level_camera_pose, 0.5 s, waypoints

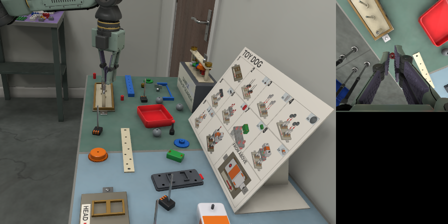R -153 357 886, 0 100 0, 94 0 -34, 9. Base. Camera 497, 5 46 89, 100 -10 0
R462589472500600500594500466009 B500500500

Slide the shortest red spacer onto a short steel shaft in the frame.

R452596512499600500600501491000
